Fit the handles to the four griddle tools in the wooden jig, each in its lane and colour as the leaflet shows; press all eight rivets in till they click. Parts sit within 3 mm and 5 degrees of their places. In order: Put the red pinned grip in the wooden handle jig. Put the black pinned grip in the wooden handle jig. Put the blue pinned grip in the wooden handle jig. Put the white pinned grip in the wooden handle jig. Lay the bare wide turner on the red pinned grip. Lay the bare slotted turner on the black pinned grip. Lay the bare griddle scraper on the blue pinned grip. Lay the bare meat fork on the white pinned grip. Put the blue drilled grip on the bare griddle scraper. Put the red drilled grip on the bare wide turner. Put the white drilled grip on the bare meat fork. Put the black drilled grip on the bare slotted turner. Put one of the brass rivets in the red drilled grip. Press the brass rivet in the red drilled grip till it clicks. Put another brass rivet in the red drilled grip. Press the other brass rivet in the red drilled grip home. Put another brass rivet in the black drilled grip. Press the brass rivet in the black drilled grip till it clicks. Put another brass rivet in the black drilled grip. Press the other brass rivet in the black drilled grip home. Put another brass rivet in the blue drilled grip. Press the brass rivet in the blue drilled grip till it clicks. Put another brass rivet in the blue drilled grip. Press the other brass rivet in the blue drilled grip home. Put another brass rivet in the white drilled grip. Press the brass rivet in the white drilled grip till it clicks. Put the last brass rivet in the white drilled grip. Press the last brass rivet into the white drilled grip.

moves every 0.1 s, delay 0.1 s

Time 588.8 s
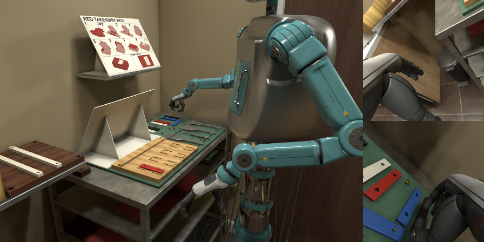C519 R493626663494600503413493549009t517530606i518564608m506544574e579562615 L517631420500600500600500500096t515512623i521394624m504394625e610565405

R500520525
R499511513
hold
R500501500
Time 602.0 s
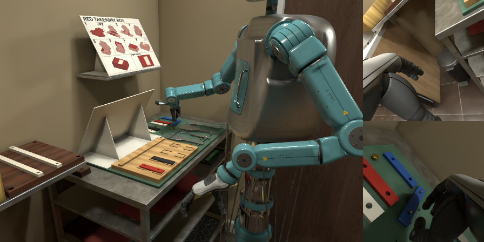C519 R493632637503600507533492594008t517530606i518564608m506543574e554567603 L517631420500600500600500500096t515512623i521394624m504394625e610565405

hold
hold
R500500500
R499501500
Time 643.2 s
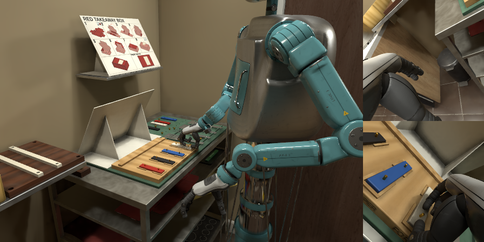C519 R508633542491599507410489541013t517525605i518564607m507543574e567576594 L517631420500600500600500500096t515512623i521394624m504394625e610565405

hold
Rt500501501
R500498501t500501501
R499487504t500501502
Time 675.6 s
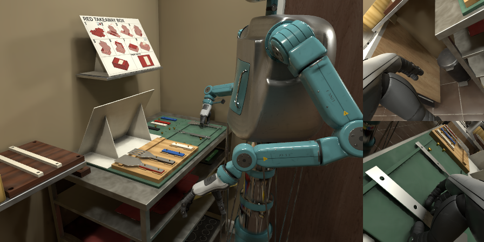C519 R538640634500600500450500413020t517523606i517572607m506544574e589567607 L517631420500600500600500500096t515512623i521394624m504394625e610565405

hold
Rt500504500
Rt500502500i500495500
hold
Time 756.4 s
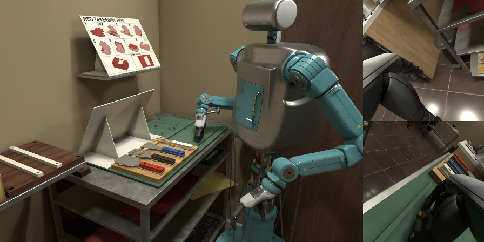C519 R526639580497600493467493406013t518527607i518566607m506544574e601598622 L558656440500600500597500526096t515512623i521394624m504394625e652589451

Ri500495500
Ri501494500
Rt500502500i501494500
Ri501495500
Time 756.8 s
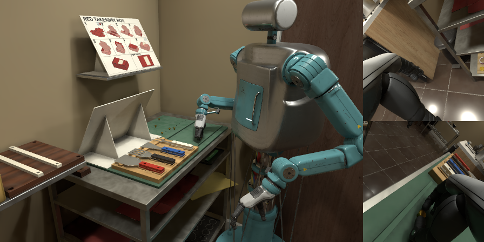C519 R526640580497600493467493406005t518532607i518561608m506544574e601598622 L558656440500600500597500526096t515512623i521394624m504394625e652589451

Rt500502500i500494500
Rt500499499i500498499
Rt500502498i500497498m500500497
Ri501497497
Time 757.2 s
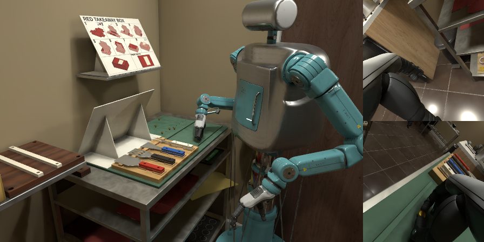C519 R526639580497600493467493406003t517532607i518557609m506544574e601598622 L558656440500600500597500526096t515512623i521394624m504394625e652589451

Rt501505498i501496498m500500497
Rm500500497
Rt500503499m500500497
Rm500500497
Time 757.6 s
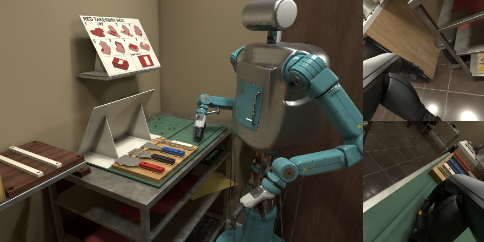C519 R526640580497600493467493406002t518534606i519557608m506544570e601598622 L558656440500600500597500526096t515512623i521394624m504394625e652589451

Rm500500497
Rt500502499i500497499
Rt500501500i500499500m500500501
Rt500499500i500501500
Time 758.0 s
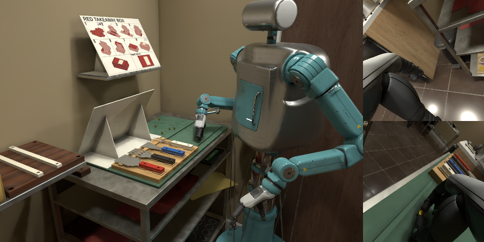C519 R526640580497600493467493406002t518534606i518557608m506544567e601598622 L558656440500600500597500526096t515512623i521394624m504394625e652589451

Rt500498500
Rt500498499i500502499
Rt500497500i500502500
Rt500495500i499506499m500500501
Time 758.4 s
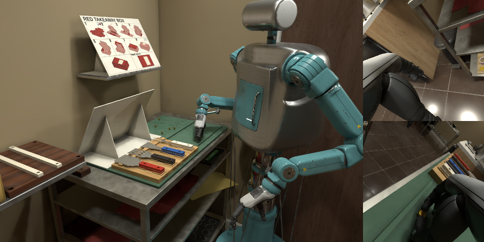C519 R526640580497600493467493406004t518532606i519559608m506544569e601598622 L558656440500600500597500526096t515512623i521394624m504394625e652589451

Rt500497500m500500503
Rt500499500m500500504
Rt500501500m500500504
hold
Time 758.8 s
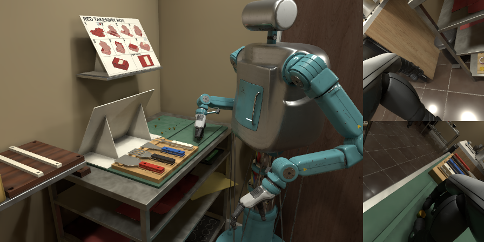C519 R526640580497600493467493406011t518528606i518564607m506544571e601598622 L558656440500600500597500526096t515512623i521394624m504394625e652589451

R500498500t500501500
R500496500m500500501
R500499500
R500503500
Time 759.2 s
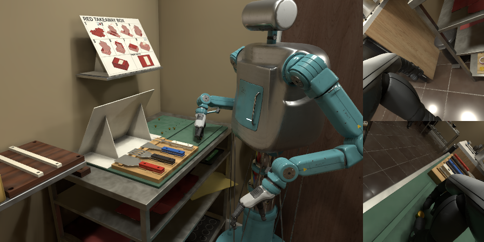C519 R526639580497600493467493406010t518529606i518565607m506544574e600598622 L558656440500600500597500526096t515512623i521394624m504394625e652589451

R500504500
R500503500
hold
hold
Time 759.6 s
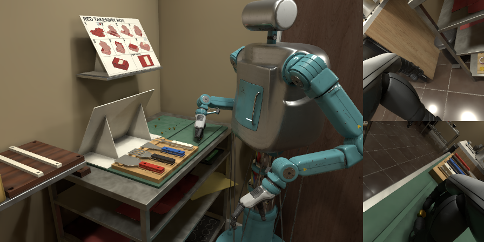C519 R526640580497600493467493406010t518529606i518565607m506543574e601598622 L558656440500600500597500526096t515512623i521394624m504394625e652589451

Rt500503500i500498500
Rt500505500i501495500
hold
Ri501495500
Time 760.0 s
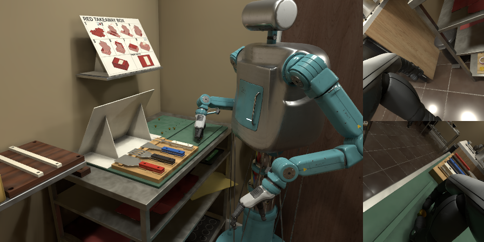C519 R526640580497600493467493406005t518532606i518562608m506543574e601598622 L558656440500600500597500526096t515512623i521394624m504394625e652589451

Ri500495500
Rt500497500i499500500
Rt500500499i500499499m500500499
Rt500502498i500498498m500500497
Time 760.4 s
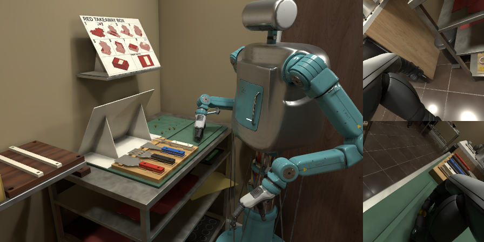C519 R526640580497600493467493406003t518533607i518559608m506543574e601598622 L558656440500600500597500526096t515512623i521394624m504394625e652589451

Ri501496498
Rt500503499m500500497
Rm500500497
Rm500500497
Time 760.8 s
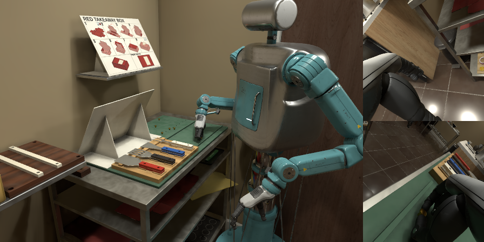C519 R526640580497600493467493406002t518534606i519558607m506544571e601598622 L558656440500600500597500526096t515512623i521394624m504394625e652589451

Rm500500497
Ri500497499m500500497
R500501500
Rm500500498
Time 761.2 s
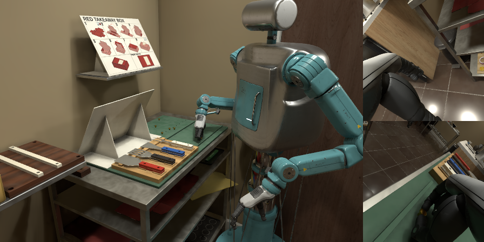C519 R526640580497600493467493406002t518534606i518558607m506544567e601598622 L558656440500600500597500526096t515512623i521394624m504394625e652589451

R501501500t500501500i500499500m500500501
Rt500499500i500501500
Rt500498500
Rt500497500i500502500
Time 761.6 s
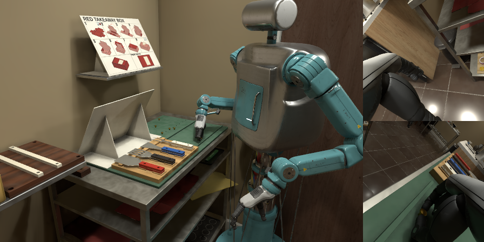C519 R526640580497600493467493406003t518533606i518559608m506544567e601598622 L558656440500600500597500526096t515512623i521394624m504394625e652589451

Rt500497500i500503500
Rt500495501i500506500m500500501
Rt500497500i499505500m500500504
Ri499504500m500500505
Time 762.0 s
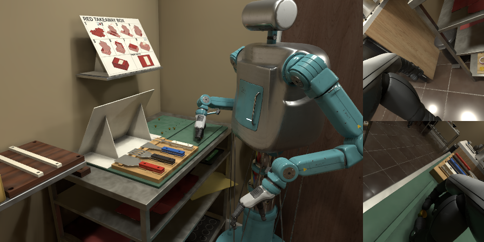C519 R526640580497600493467493406009t518529606i518563607m506544568e601598622 L558656440500600500597500526096t515512623i521394624m504394625e652589451

Rt500499500m500500505
hold
R500496500
R500493499
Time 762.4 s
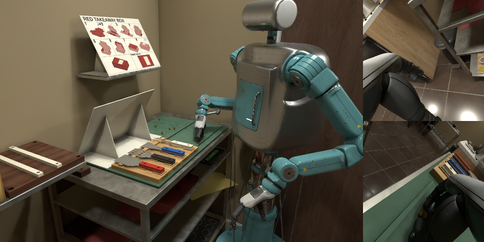C519 R526640580497600493467493406012t518528606i517566608m506543573e601598622 L558656440500600500597500526096t515512623i521394624m504394625e652589451

R500495500m500500501
R499498500
hold
hold
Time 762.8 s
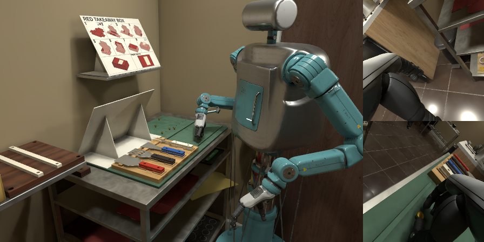C519 R526638580497600493467493406012t518528606i517566608m506543574e601598622 L558656440500600500597500526096t515512623i521394624m504394625e652589451

R498492501e498501499
R496486502
R497490501
R499496501
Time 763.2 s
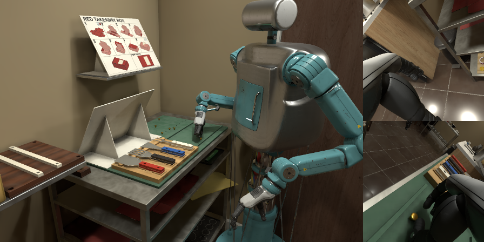C519 R525635580497600493467493406012t518528606i517566608m506543574e599598622 L558656440500600500597500526096t515512623i521394624m504394625e652589451

R500499500
hold
hold
hold
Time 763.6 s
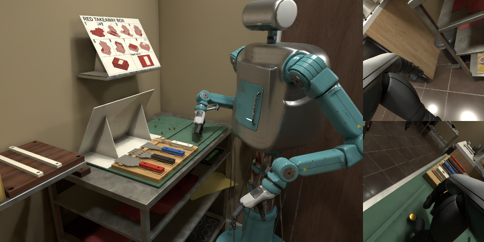C519 R525634580497600493467493406012t518528606i517566608m506543574e599598623 L558656440500600500597500526096t515512623i521394624m504394625e652589451

R503505500500501500500
R506509500
R505510499
R502509500
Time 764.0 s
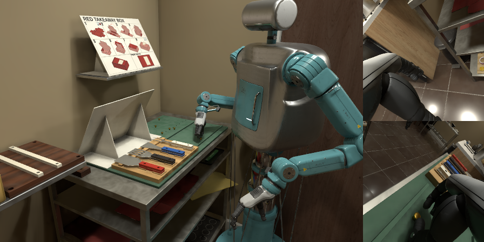C519 R526637580497600493466493406012t518528606i517566608m506543574e601598622 L558656440500600500597500526096t515512623i521394624m504394625e652589451

R500506500
hold
hold
R500500500
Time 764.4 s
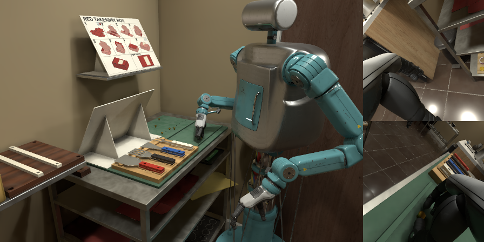C519 R526639580497600493466493406012t518528606i517566608m506543574e602598622 L558656440500600500597500526096t515512623i521394624m504394625e652589451

hold
R500501500
R500502500t500502500i500497500
R500502500t500505500i501495500
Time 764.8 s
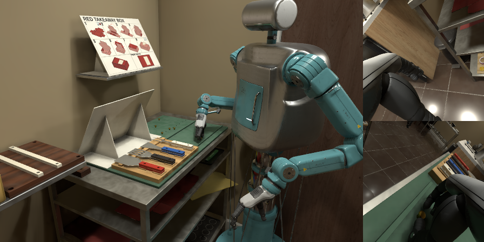C519 R526639580497600493466493406012t518528606i517566608m506543574e602598622 L558656440500600500597500526096t515512623i521394624m504394625e652589451

hold
Ri501495500
Ri500495500
Rt500501500i500495500
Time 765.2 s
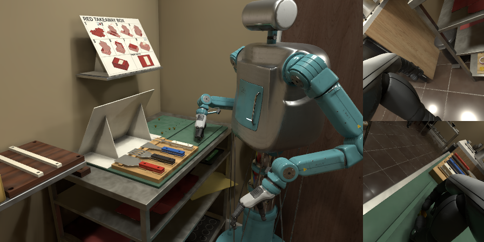C519 R526640580497600493466493406004t518533606i518560608m507543574e602598622 L558656440500600500597500526096t515512623i521394624m504394625e652589451

Rt500502500i500495500
Rt500500499i500499499
Rt500502498i500498498m500500497
hold
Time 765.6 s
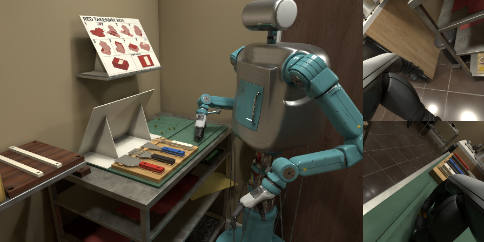C519 R526640580497600493466493406003t517532606i518558608m507543574e602598622 L558656440500600500597500526096t515512623i521394624m504394625e652589451

Rt501504499i501496499m500500497
Rm500500497
Rm500500497
Rt500503499m500500497
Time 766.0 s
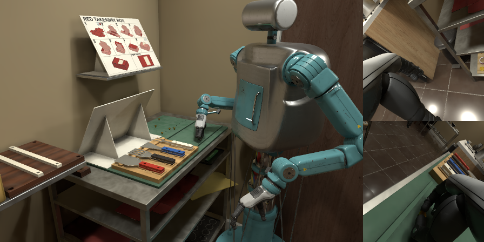C519 R526640580497600493466493406002t518534606i519557608m507544570e602598622 L558656440500600500597500526096t515512623i521394624m504394625e652589451

Rm500500497
Rt500502499i500497499
Rt500501500i500499500m500500501
Rt500499500i500501500
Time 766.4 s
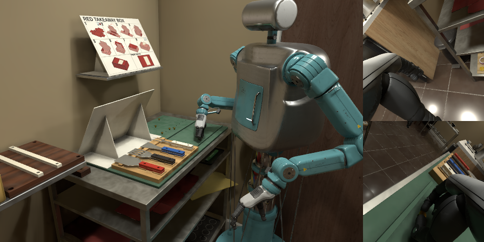C519 R526640580497600493466493406002t518534606i519557608m507544567e602598622 L558656440500600500597500526096t515512623i521394624m504394625e652589451

Rt500498500
Rt500497500i500502500
Rt500497500i500502500
Rt500496500i499507499m500500501
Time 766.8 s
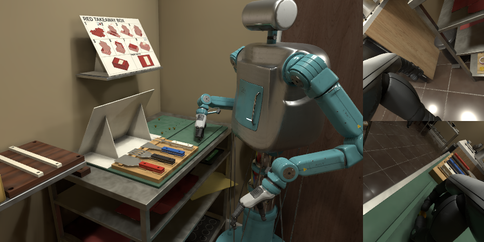C519 R526640580497600493466493406005t518531606i519559608m507544569e602598622 L558656440500600500597500526096t515512623i521394624m504394625e652589451

Rt500498500i499505499m500500503
Rm500500504
Rm500500504
Rt500501500
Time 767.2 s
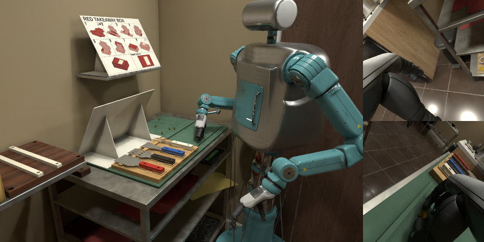C519 R526640580497600493466493406010t518529606i518564608m507543572e602598622 L558656440500600500597500526096t515512623i521394624m504394625e652589451

R500498500
R500496500
R500499500
R500503500
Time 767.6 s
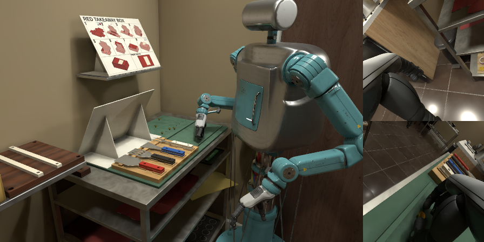C519 R526639580497600493466493406010t518529606i518565608m507543574e601598622 L558656440500600500597500526096t515512623i521394624m504394625e652589451

R500504500
hold
hold
Rt500503500i500497500
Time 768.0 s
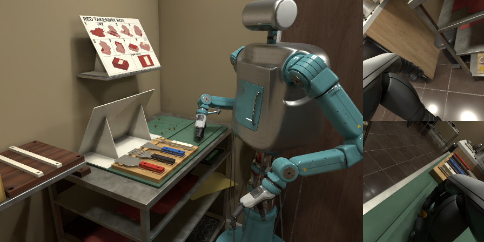C519 R526640580497600493466493406010t518529606i518565608m507543574e602598622 L558656440500600500597500526096t515512623i521394624m504394625e652589451

Rt500505500i501495500
hold
Ri501495500
Ri500495500
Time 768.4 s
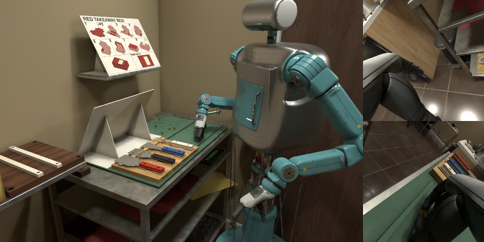C519 R526640580497600493466493406003t518533607i519560608m507543574e602598622 L558656440500600500597500526096t515512623i521394624m504394625e652589451

Rt500498500i500499500
Rt500500498i500499498m500500499
R500501500t500502498i500499498m500500497
Rt500504498i500497499
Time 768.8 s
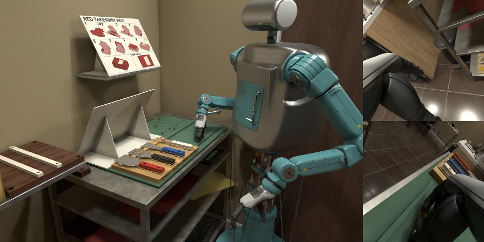C519 R526640580497600493466493406003t518532606i519558607m507543573e602598622 L558656440500600500597500526096t515512623i521394624m504394625e652589451

Rm500500497
Rm500500497
Ri500497499m500500497
Ri501496499m500500497
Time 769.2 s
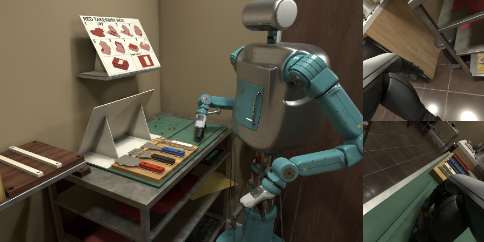C519 R526640580497600493466493406002t518534605i518558608m507544570e602598622 L558656440500600500597500526096t515512623i521394624m504394625e652589451

Rm500500497e501502496
Re502505486
R500500500e502508476
Rm500501498e501509471
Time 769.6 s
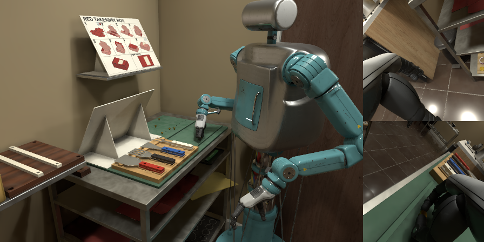C519 R526640580497600493466492406001t518534606i519558608m507544566e602599619 L558656440500600500597500526096t515512623i521394624m504394625e652589451

Re500508475
hold
hold
R500500500
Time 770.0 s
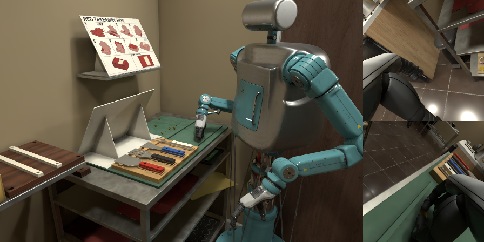C519 R526640580497600493466492406002t518534606i519558608m507545564e602602610 L558656440500600500597500526096t515512623i521394624m504394625e652589451

R500495499
R499488498e497498510
R495476495e490497522
R492467490500501500500e482498526
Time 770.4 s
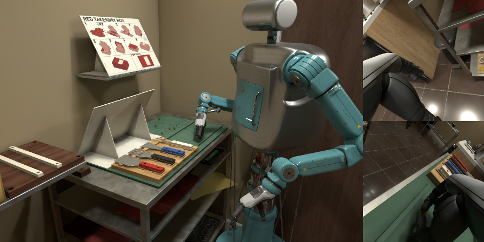C519 R526636579497600493466493406002t518534606i519558608m507545564e602601611 L558656440500600500597500526096t515512623i521394624m504394625e652589451

R486464482500503500500e474504513
R481468475501506501500e468510494
R474480467502510502500e467511486
R470492461502514502500e468510483
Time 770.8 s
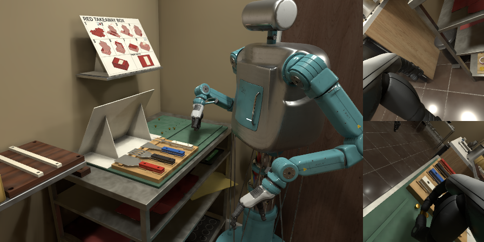C519 R519622571496600495460494408002t518534606i519558608m507545564e592603616 L558656440500600500597500526096t515512623i521394624m504394625e652589451

R468498459502516503500e468508482
R470500460502516503500e470506481
R481500474502510502500e481503487
hold
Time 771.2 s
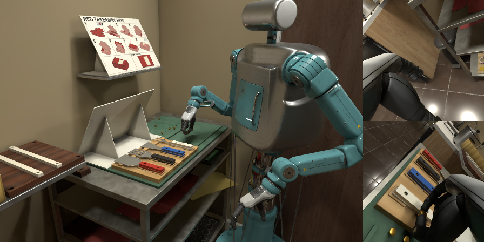C519 R506621554492600500441496419002t518534606i519558608m507545564e577607609 L558656440500600500597500526096t515512623i521394624m504394625e652589451

hold
Rt501502500i501496497
hold
Re491495520
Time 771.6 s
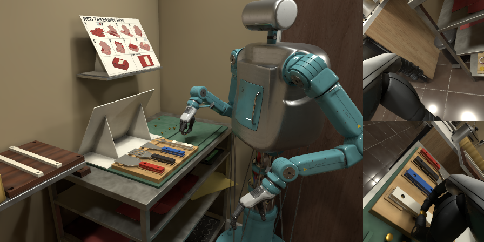C519 R506621553492600501440496420002t518534606i519557608m507545564e576607607 L558656440500600500597500526096t515512623i521394624m504394625e652589451

Re480489539
R499500501e474483545
R500500500499500500500e473480542
Re472477539
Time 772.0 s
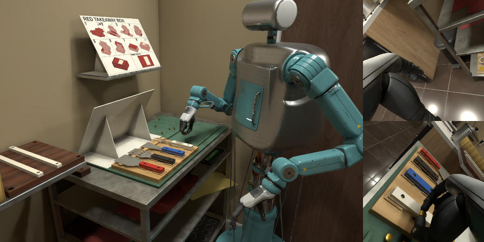C519 R506621554492600501440496420002t518533607i519557607m507545564e569602620 L558656440500600500597500526096t515512623i521394624m504394625e652589451

Re471474535
Re471471530
R499500500e471471525
Re472471521
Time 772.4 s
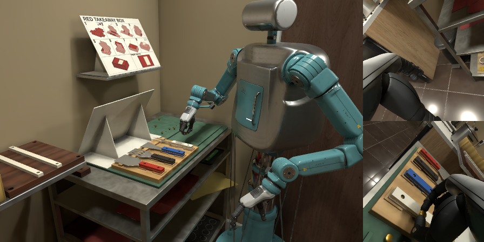C519 R506621553491600501440495420002t518533607i519557607m507545564e556592635 L558656440500600500597500526096t515512623i521394624m504394625e652589451

R500500500e473471517
Re475471514
Re477472511
Re478473508
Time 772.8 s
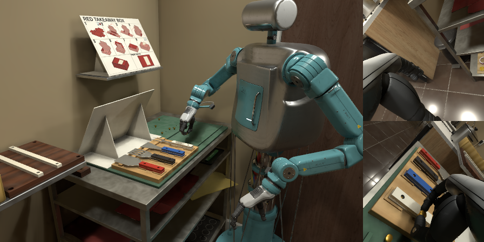C519 R506621553491600501440495420002t518533607i519557607m507545564e545580642 L558656440500600500597500526096t515512623i521394624m504394625e652589451

Ri499497499e479474505
Re481476503
Re483477502
Re483478500
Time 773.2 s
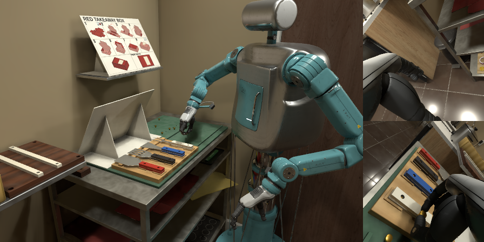C519 R506621553491600501440495420002t518533607i518557607m507545564e536569645 L558656440500600500597500526096t515512623i521394624m504394625e652589451

Re484478499
Re485479498
Re485479497
Re485479496
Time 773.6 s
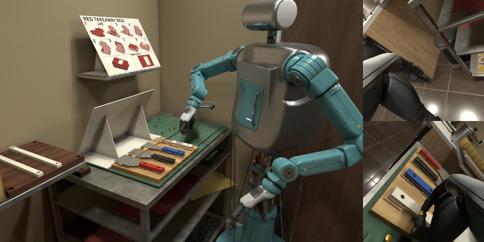C519 R506621553491600500440495420002t518533607i518557607m507545564e529559645 L558656440500600500597500526096t515512623i521394624m504394625e652589451

Re486479495
Re489483496
hold
hold
